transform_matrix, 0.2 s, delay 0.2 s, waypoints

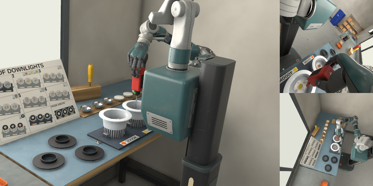R 346 -185 260, 6 3 -100, -29 96 1, 34, tips 28 19 124, 22 70 126, 5 66 125, -10 43 56, -22 42 50. Base. Camera -474 968 664, 54 -78 -33, -80 -59 9
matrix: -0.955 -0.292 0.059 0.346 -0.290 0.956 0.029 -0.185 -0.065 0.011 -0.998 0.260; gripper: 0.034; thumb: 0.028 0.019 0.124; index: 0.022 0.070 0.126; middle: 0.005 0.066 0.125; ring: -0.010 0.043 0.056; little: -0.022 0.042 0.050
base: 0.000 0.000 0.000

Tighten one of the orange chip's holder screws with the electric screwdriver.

matrix: -0.955 -0.289 0.057 0.346 -0.288 0.957 0.028 -0.185 -0.063 0.010 -0.998 0.261; gripper: 0.019; thumb: 0.019 0.050 0.115; index: 0.021 0.052 0.121; middle: 0.005 0.055 0.120; little: -0.021 0.041 0.052
base: 0.000 0.000 0.001
